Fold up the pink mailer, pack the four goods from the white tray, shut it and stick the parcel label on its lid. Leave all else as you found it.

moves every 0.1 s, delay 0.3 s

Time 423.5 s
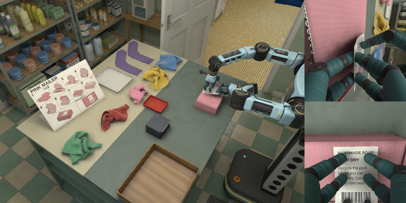C546 R602783552500600500549500587025t519480631i519521631m481521631r481479631e677717568 L618780544425550543456414525000t518504629i519495630m481495630r481505630e618720465

Lt500503500i500497500m500497500r500503500
Rr500499501 Lt500504500i500495500m500495500r500504500
Lt500510501i500491500m500491500r500509500
Li500491500m500490500
Rm500501501 Li500493499m500494500
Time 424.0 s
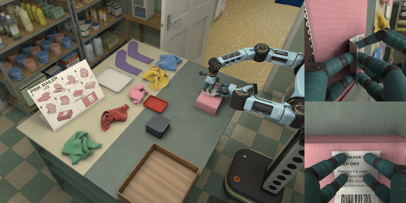C546 R602785552500600500549500587025t519479631i519521631m481520631r481480631e676718568 L618780544425550543456414525003t518508630i519489631m481491631r481509630e618720465

Li500496499
Lt500501500
Rt500499500r500499500
Li500501500
Rm500502501
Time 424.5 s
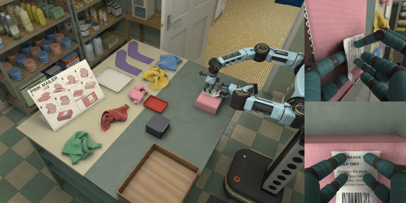C546 R602785552500600500549500587025t519479631i519521631m481520631r481480631e677718568 L618780544425550543456414525021t518517631i519479631m481482631r481517631e618720465

Li500502500
Li500503500
Ri500501500
Li500503500
L504498498e501497502
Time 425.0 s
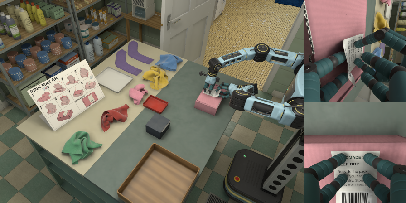C546 R602785552500600500549500587025t519479631i519520631m481520631r481479631e676718568 L618780544425550543456414525021t518517631i519480631m481482631r481517631e618720465

Ri500501501m500503501 L510496495e502490505
R501503500500500500500 L517495490499500499500i500503500e502486506
Re498502498 L525495485498500496500e502488504
Ri500502501 L526492479496500493500t500508500i500496498m500492500r500509500
Ri500503501 L522486472494500489500i500496498
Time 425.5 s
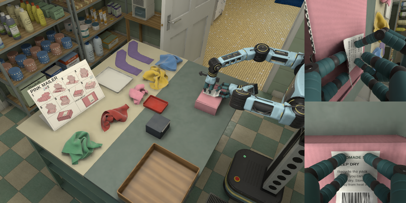C546 R602785552500600500549500587025t518479631i519520631m481520631r481479631e676718568 L619780543425550543456414525022t518517631i519479632m481482631r481517631e618718466

Rm500502500 L512479464491500486500
Ri500504501 L502474456489499483500
R501501500 L493473450488499481500t500501500
R501496500m500501500 L485474447488499480500
R506493497i500504501 L481477451489500480500e494483427
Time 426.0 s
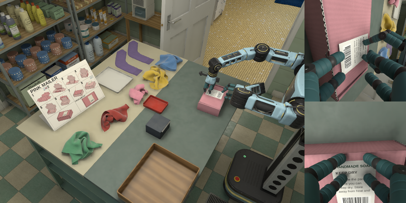C546 R602785552500600500549500587024t518479631i519519631m481521631r481479631e676718568 L628775532433563539446422531033t518525631i519475631m481475631r481525631e615712457

R516491491i500504501m500499500 L481480457490500483500
R522494488i500499500 L485484466492500486500
R520500490 L489488475493500490500
R513506494m500499500 L493492484495500493500
R506509498t500501500
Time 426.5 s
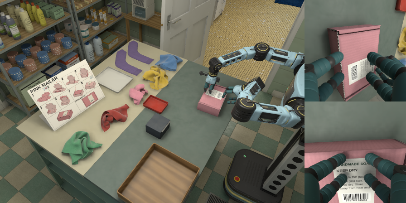C546 R604783551500600500549500587028t518479631i519523632m481522631r481479631e679715572 L621766512452583528428445541034t518525631i519475631m481474631r481526631e612706429

R503508500
L500500499
R502501500 L501500499500499500500
R502496500
R509493496
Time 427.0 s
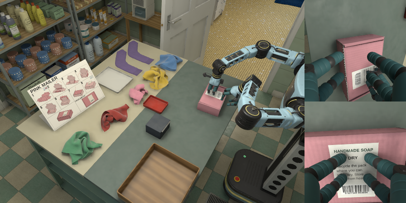C546 R608785549500600500549500587026t518479631i519521631m481521631r481479631e680715574 L619763507459588524424453544034t518525631i519475631m481474631r481526631e613705424

R521491489
R528494485
R524501487
R515506492
R506510497
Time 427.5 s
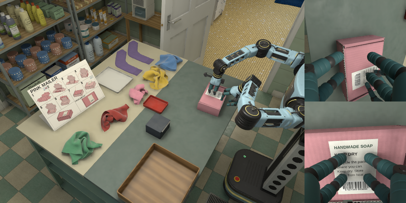C546 R612783547500600500549500587025t519480631i519521631m481521631r481479631e682713577 L619764506459588523423453543034t518525631i519475631m481474631r481526631e613705423

R502508499
hold
R502499500
R501493500t500499500
R501490500
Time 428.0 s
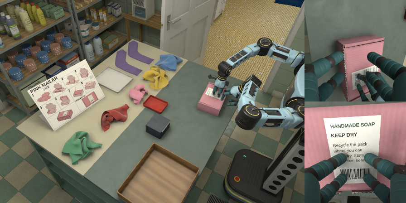C546 R616785544500600500550500587025t519480631i519521631m481521631r481479631e683714579 L619763506459588523423453543034t518525631i519475631m481474631r481526631e613705424

hold
R502495499
hold
hold
hold
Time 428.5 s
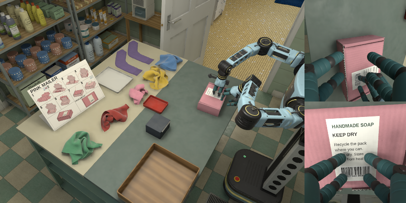C546 R616783544500600500549500587026t519479631i519521631m481521631r481479631e683713579 L619764506459588523423453544034t518525631i519475631m481474631r481526631e613705424

hold
hold
hold
L502500501
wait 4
R510499496500498500500
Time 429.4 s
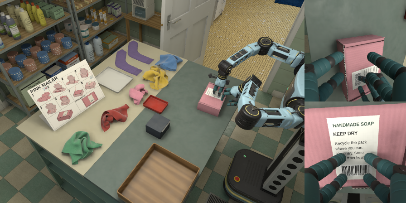C546 R616783544500600500549500587026t519479631i519521631m481521631r481479631e683713579 L619764507459588523423453544034t518525631i519475631m481474631r481526631e613705424

R518499493500496500500
R517502493500496500500
R511505496
R504508499
R501509500
hold
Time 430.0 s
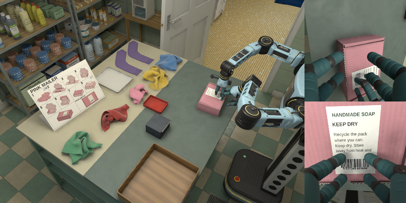C546 R621783542500600500546500589026t519479631i519521631m481521631r481479631e685712581 L619764507459588523423453544034t518525631i519475631m481474631r481526631e613706424

hold
R502496499
R502492499
R501491500
hold
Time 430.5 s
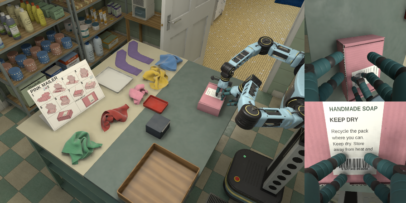C546 R621785542500600500546500589026t519479631i519521631m481521631r481479631e685713581 L619764507459588523423453543034t518525631i519475631m481474631r481526631e613706424

hold
hold
hold
R502487501t500494500i500506500m500506500r500494500
R504473504t500490500i500510500m500510500r500490500
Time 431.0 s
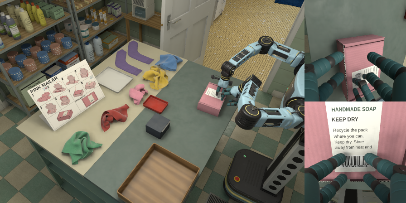C546 R621783542500600500546500589026t519479631i519521631m481521631r481479631e685712581 L619764507459588523423453544034t518525631i519475631m481474631r481526631e613706424

R507460511
R512456520m500506500
R517459530e523481519
R521466539e528483522
R524474544
R525479546
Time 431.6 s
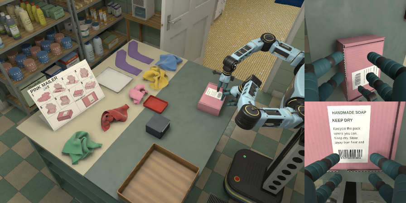C546 R624769548499600500546500589045t519469631i519531632m481531631r481469631e690706586 L619764507459588523423453543034t518525631i519475631m481474631r481526631e613705424

R523483542
R520487536
R515490527
R511493519
R507496511
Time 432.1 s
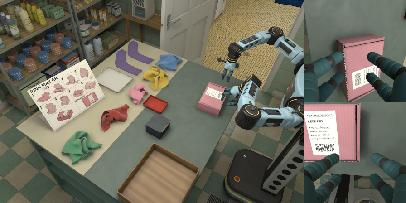C546 R632760564499600500546501589046t519469631i519531631m481531631r481469631e704702595 L619764507459588523423453544034t518525631i519475631m481474631r481526631e613705424

R504498505
hold
hold
hold
hold
